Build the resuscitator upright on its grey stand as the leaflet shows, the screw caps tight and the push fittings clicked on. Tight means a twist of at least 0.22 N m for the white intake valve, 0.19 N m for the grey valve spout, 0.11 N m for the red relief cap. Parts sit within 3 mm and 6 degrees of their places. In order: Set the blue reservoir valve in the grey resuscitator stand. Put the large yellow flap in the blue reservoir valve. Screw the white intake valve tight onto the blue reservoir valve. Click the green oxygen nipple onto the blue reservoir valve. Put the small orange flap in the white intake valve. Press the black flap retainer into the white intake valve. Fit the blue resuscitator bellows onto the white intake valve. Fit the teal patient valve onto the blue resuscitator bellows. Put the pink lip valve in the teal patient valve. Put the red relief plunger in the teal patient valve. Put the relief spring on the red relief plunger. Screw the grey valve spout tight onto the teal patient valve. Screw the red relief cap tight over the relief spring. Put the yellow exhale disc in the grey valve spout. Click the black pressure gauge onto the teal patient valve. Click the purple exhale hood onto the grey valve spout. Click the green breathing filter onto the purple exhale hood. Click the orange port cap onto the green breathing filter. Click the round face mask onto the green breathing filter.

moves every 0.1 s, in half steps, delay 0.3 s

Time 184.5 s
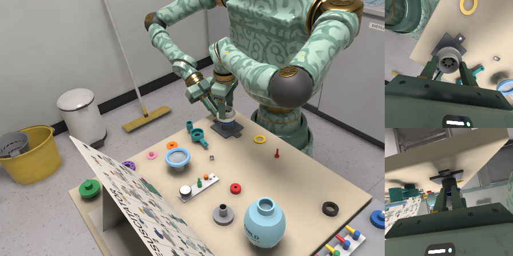C539 R506669473550554432581500559013e450621573 L512662463500600499471499404053e543597399

hold
hold
L500500500500502500496
hold
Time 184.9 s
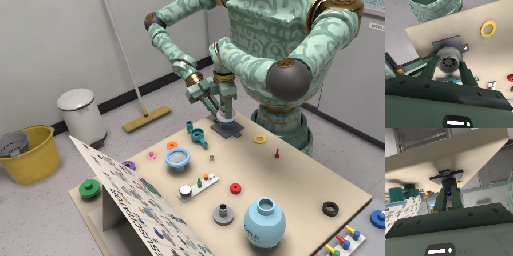C539 R506669473550554432581500559013e450621573 L512662463500600500518500402053e543594399

L500500500500500500496
hold
L502498501500500500496
hold
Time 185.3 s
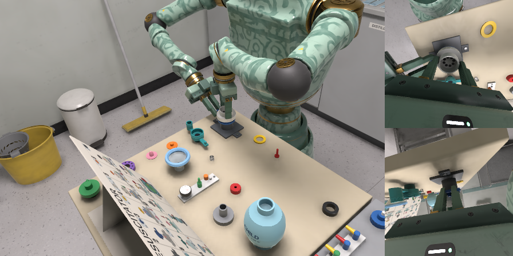C539 R506669473550554432581500559013e450621573 L512662463500600500518500402045e543594399

L500498500500524500496
L500500500502568501500e507522498
L500500500502600501505
L501500498500608500500e508530499
L501500498500610500500
